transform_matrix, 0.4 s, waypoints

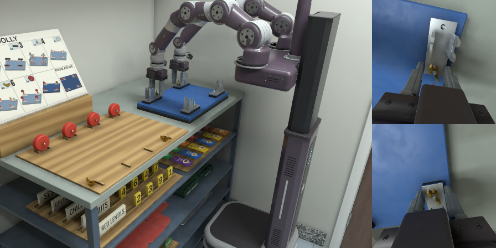R 564 -106 65, 1 0 -100, 100 0 1, 43. L 562 105 65, 0 0 -100, 100 0 0, 43. Base. Camera -362 1433 634, 45 -79 -42, -86 -51 5
right matrix: 0.001 1.000 0.008 0.564 1.000 -0.001 0.001 -0.106 0.001 0.008 -1.000 0.065; gripper: 0.043
left matrix: 0.001 1.000 -0.002 0.562 1.000 -0.001 0.001 0.105 0.001 -0.002 -1.000 0.065; gripper: 0.043
base: 0.000 0.000 0.000

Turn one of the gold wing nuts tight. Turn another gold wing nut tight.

right matrix: 0.613 0.790 0.008 0.565 0.790 -0.613 0.004 -0.105 0.008 0.004 -1.000 0.065; gripper: 0.012
left matrix: 0.614 0.790 -0.002 0.561 0.790 -0.614 0.002 0.105 0.000 -0.003 -1.000 0.065; gripper: 0.012
